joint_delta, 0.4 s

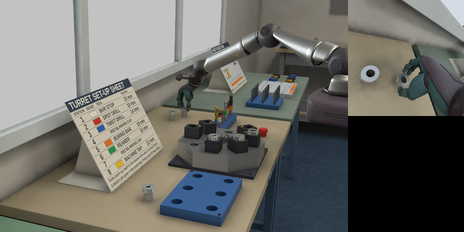R joints 21 79 26 44 118 -33 -128, 795 -175 48, 0 0 -100, 87 -50 0, 42, tips 15 18 125, 24 75 126, 6 75 125, -10 40 66, -21 39 59. Torso joints 740. Base. Camera -185 1636 590, 48 -83 -27, -86 -50 2

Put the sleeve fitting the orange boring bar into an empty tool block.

R500505499496498502501476t501510499i500490499m500492499r500500500l500500500
